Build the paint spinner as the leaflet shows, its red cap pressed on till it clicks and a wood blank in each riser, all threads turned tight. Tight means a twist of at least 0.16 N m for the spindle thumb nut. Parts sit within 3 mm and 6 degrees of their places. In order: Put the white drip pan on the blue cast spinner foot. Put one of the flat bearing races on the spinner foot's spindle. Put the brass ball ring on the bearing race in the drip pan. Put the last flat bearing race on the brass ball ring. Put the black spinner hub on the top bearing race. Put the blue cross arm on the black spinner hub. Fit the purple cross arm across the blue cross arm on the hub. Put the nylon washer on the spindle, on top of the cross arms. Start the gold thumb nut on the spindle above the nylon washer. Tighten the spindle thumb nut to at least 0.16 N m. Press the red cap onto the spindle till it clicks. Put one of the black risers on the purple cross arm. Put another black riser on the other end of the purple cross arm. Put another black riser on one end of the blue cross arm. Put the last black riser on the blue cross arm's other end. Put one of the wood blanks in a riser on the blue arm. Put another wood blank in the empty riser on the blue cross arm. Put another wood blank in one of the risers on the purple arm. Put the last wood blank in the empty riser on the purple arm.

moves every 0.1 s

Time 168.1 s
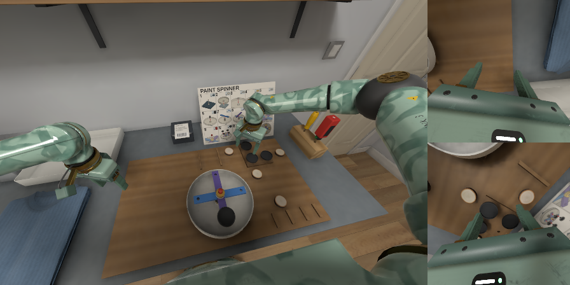C546 R537626358499600498417501556073e587537315 L417611307500600501401500515070e369545252 E488547

R515518542501493500500
R514519538501494500500
R510518527501495500500
R505516515
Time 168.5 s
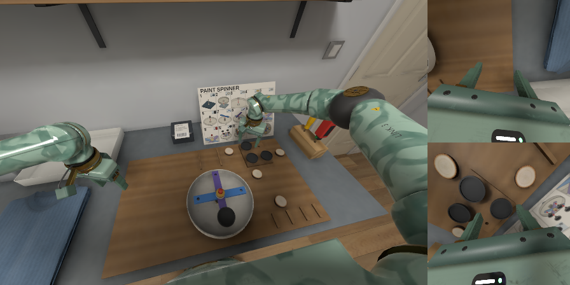C546 R543634372499600498413500549073e579546318 L417612307500600501401500515070e369545252 E488547

R501509507
hold
hold
R500500499
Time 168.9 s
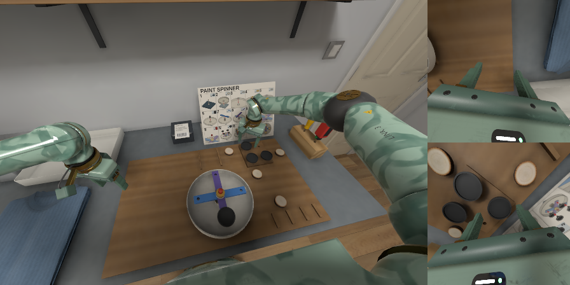C546 R543636373499600498413500549073e577548318 L417611307500600501401500515070e369545252 E488547

R500501499
R499509500
R498516500
R499515500
